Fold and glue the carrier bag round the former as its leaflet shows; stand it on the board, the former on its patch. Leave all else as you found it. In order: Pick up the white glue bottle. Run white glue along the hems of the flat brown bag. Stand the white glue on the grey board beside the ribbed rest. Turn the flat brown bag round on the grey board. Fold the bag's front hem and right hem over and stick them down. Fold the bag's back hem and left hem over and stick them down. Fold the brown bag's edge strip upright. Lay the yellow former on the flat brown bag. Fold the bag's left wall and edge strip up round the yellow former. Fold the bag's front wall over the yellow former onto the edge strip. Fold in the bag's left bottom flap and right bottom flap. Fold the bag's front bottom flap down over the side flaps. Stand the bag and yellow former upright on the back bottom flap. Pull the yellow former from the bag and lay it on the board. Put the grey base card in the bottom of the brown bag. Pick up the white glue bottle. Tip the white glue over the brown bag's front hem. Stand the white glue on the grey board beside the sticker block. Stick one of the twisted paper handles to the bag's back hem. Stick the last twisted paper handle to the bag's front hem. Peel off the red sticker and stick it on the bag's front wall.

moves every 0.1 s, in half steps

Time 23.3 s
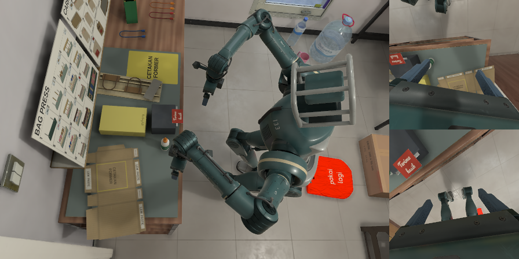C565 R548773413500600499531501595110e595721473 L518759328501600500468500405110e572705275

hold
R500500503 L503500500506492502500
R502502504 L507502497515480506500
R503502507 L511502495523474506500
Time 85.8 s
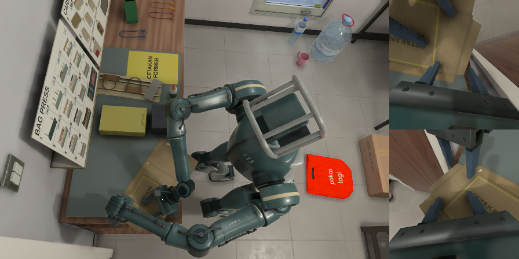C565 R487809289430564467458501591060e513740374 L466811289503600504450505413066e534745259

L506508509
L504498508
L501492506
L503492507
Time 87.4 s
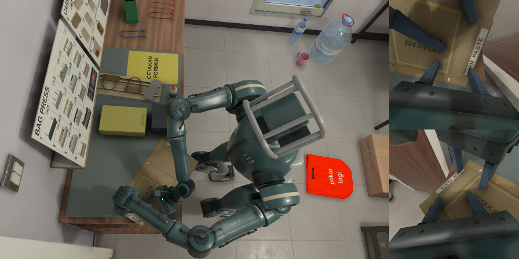C565 R487809289430564467458501591060e513740374 L471811296502600503450504413067e535744259

R502498501 L500492503
R502482501 L500478503
R500468500 L500466500e500478503
R500464500 L501464498
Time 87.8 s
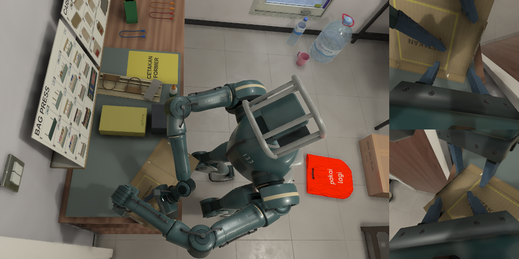C565 R488805289431565468458501591060e513738375 L471807297503600504450504413066e535742259

R500478500 L500478500
hold
L498500499
hold
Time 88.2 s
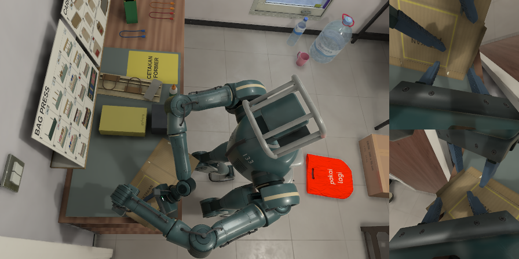C565 R487803289431565468458501591060e514736375 L471805297503600504450505413066e535740259

hold
hold
hold
R505484531499502484500 L479500502505494511500
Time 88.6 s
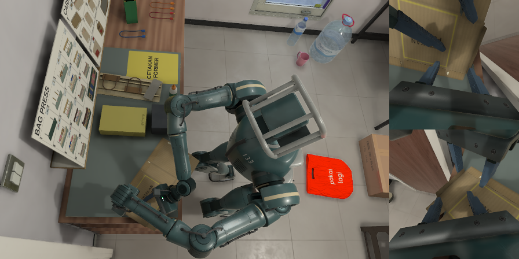C565 R488803290432566468458501591060e513736375 L471805297502600504450505413066e535740259

R509466565497504469495 L458500507510488521493
R503460590498506464500 L452498520512486525500
R497468603500506466488 L458496532511488522490
R488474608500506468500 L466496542511490520500
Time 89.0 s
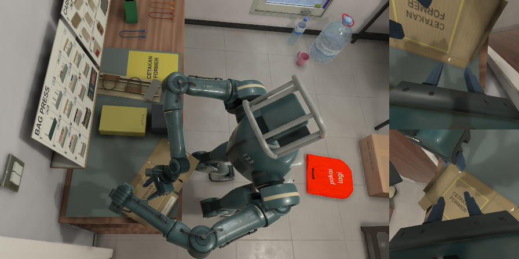C565 R487795309448580469463512592046e510730395 L461804301485598511458504409051e535742258

R484478611500506473492 L470496550510490517491
R481482611500506476500 L474496555510492514500
R481484611500506476492 L477496554508492513490e490496525
R476488610499506477500 L480496557508492510500e489496529
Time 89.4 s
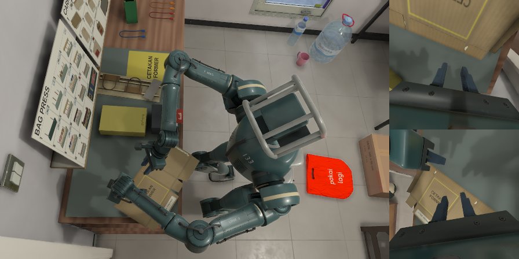C565 R483792332462588471470518594030e511730419 L456803313475595516463506407033e533742262

R475490609500506478494 L483494559508492510493e489498529
R474492611500506478500 L485494560508492510500e489502529
R472492610500506478492 L486494561508492510492e491498530
R472496610501506481500 L490496564509492509500e490500532
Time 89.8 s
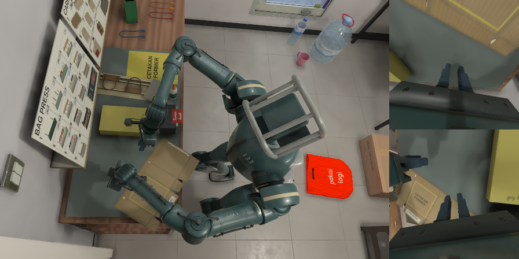C565 R477790355475593472477522595016e517733439 L453802325467592519468509406018e531742269

R470498609501506481493 L491496565510494507491e491498533
R468500609502508480500 L493494566510494507500
R466502608502508480492 L493494569510492507490
R467506606500508478500e523512533 L497494571510492507500
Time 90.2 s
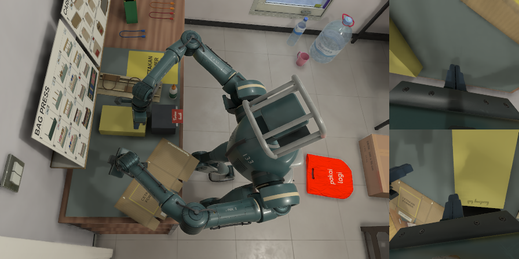C565 R470790378487596473485525596000e524737451 L452801340462589524473514405000e529742276

R467508606502508477500 L500496573510492507500
R463510606502508477500 L503494576510492507500
R462514603503508475500 L507494578511492505500
R462520593503510475500 L510494576512490504500e497494542
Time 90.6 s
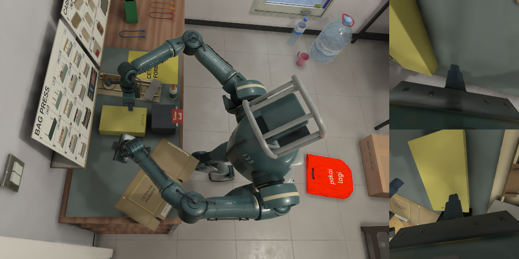C565 R463792400503597474495526596000e526740454 L452800355457586528478520404000e528742285

R465522578503510475500 L515496569512490504500e499492536
R470524557503510478500 L519496560510492502500e502490528
R475524539503508482500 L518498547510494500500
R483516520502504490500 L513496526507496500500
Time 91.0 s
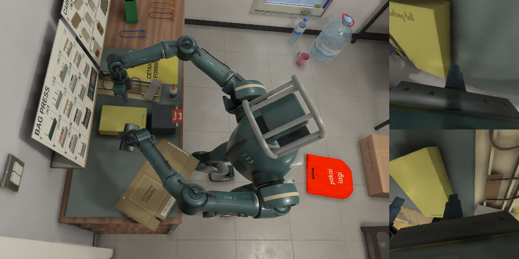C565 R457797411516595475505525597000e521743449 L456799367454583531484527405000e528741292

hold
hold
hold
R499522494 L498522506
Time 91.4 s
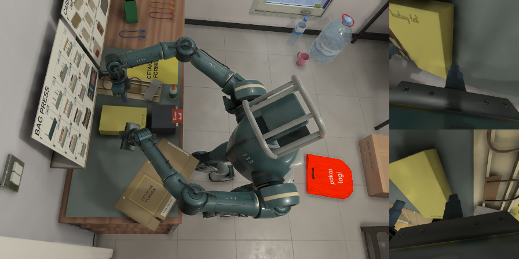C565 R457798411516596475505524597000e520743447 L456799367453583532484528405000e528740292

R499540487 L498540513
R499542484 L497542518
R499526484 L499526516
R500512483 L500512517
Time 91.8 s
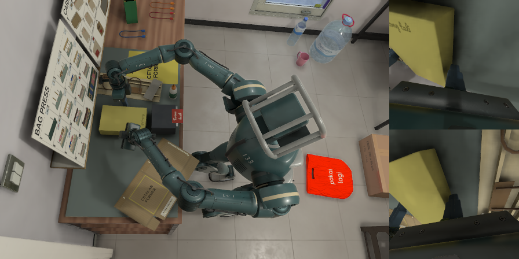C565 R456805408516596475505524597000e519746446 L456806371454583532484528405000e527745295

R500504483 L501504516
R501502488 L500500510
R500500493
hold
R500500493498500499500
hold
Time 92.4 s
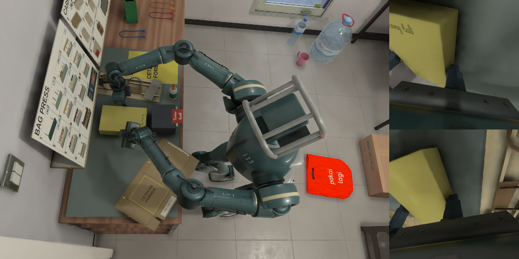C565 R456805407516596476505523597000e518746446 L456806372453583531484527405000e527746297

hold
R500484493 L501484506
R501470488 L500470503
R504468463497508500500e497480493 L496468478502508501500
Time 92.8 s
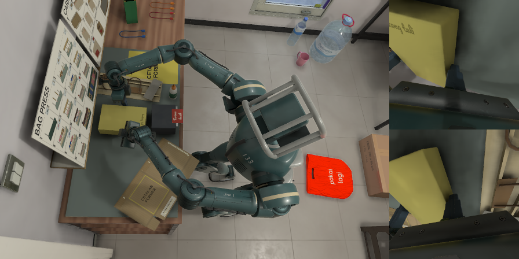C565 R457802406517596476506523597000e518745445 L455803371454583531484527405000e527744297

R507478434497514500500 L494478449502516501500
R511486415500518500500 L491486430503520500500e502496428
R514486410499518502500 L493488427503522500500
R517488409497518500500 L497488427502522501500
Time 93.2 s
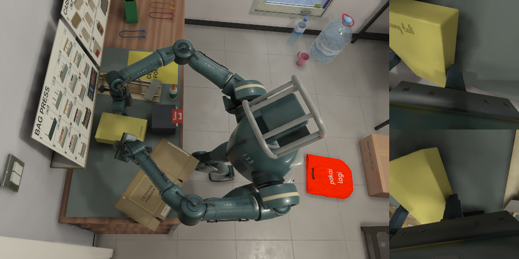C565 R459800390513596475518523596000e517742443 L453801356458583537471527408000e528744283

R519490411497518500500 L503490426502520501500
R523490411497518500500 L507492427501518498500
R526490413497516500500 L512494430501518498500
R528492415497516500500e491482474 L515494433502516501500e519502435
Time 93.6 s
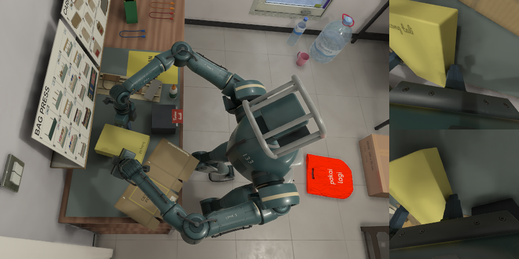C565 R464799373510596473530523593000e515740439 L455800340463583542460527412000e530746269

R531494414497514500500 L518494432502516501500
R532492415499514502500 L521494432501516498500
R534494416499514502500 L524496434501516498500
R536494418497514500500 L526498435501514498500
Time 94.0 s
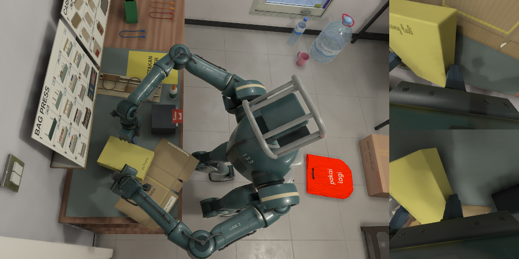C565 R471798357507596473539523589000e513737433 L459799325467583545452527416000e536748256

R539496420497512500500 L529498437503512500500
R541496421497510500500 L534498438502512501500e533504445
R542498419496510502500 L536498438502512501500e539504444
R545498422496510502500 L538498439501512498500e541504448
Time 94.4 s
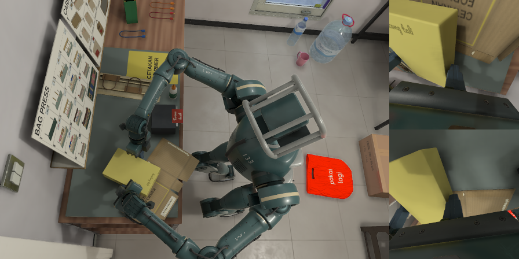C565 R480798341505596471546523586000e511735425 L465799311470583548446527420000e543749244

R546498424499510502500e494478452 L540500440501512498500e540508453
R546498424499510502500e495478448 L541500441501512498500e540506453
R542498429497510500500e496482451 L541500445501510498500
R528498453 L529502466
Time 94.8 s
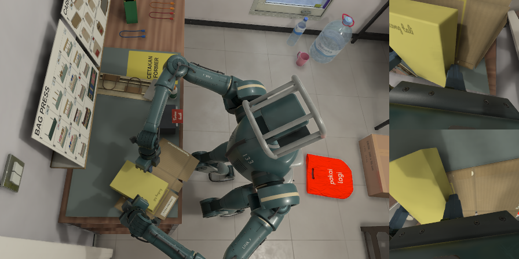C565 R489799327503596471551523583000e510731415 L472800298474583550441527424000e551750235

R509496480 L513500492502504501500
hold
hold
R497504498 L504504508501502498500
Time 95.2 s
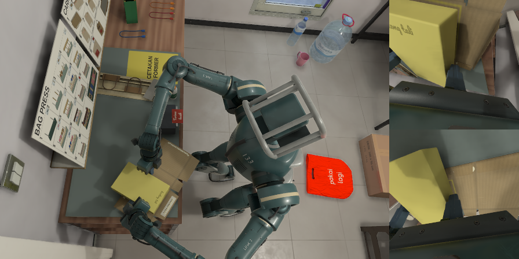C565 R490799326503596471551523583000e510731414 L473800297474583550441527424000e553751233

R498512499499502502500 L503512510501504498500
R498516499 L502518511
R498516499498504503500 L502518511
R498516499 L503518510503504500500
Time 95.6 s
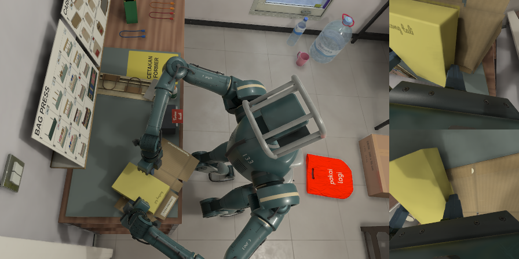C565 R491803327502596471553523582000e509732414 L473804298475583550440527425000e552752234

R497514500 L503516510
R497508498497502500500 L503508510500504500500
L504502508500502500500
hold
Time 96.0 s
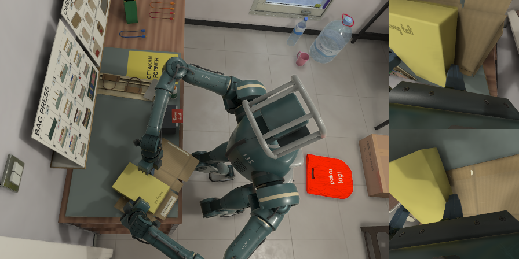C565 R491804327502596471553523581000e509733414 L473806298475583550439526425000e552754234

hold
R502496504 L500496500
R505494511 L496494492
R509488519 L488488482
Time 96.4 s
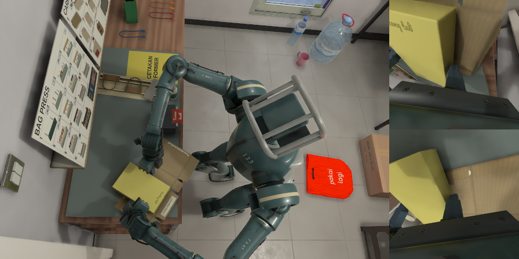C565 R491804329502595470553524581000e510733416 L472805297475583551438527426000e552754234

R512486521 L488486479
R510490514 L490490486
R504496505
hold
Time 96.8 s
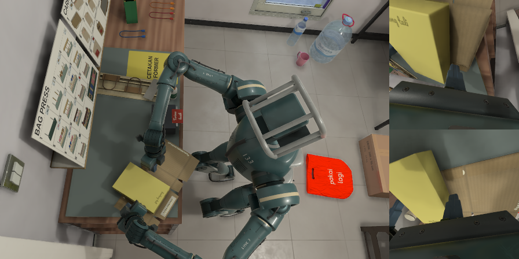C565 R493802331502595470553525581000e511731419 L470803295476582551438527426000e551754235

hold
R499488516506494512500 L505482479491500499500
R497478529512488525510 L508464457483500496510
R498472528514484532508 L507456449477498494506e502454501
